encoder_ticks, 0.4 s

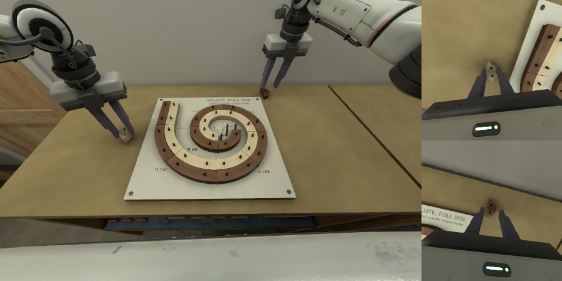R joints 99 23 -92 44 -87 91 -163, 651 -255 54, 10 1 -99, 7 -100 0, 43. L joints 108 54 -101 107 -79 90 -108, 440 258 35, 0 0 -100, 35 -94 0, 31. Torso joints 285. Base. Head -2 53. Camera 144 -3 366, 60 -2 -80, -4 -100 0
3174,2314,998,2553,1060,3083,192,43,3278,2667,899,3263,1151,3077,816,31,285,0,0,2048,2025,2651

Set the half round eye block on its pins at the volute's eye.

3173,2314,998,2553,1060,3083,192,43,3351,2608,912,3233,1227,3124,964,20,285,0,0,2048,2025,2650
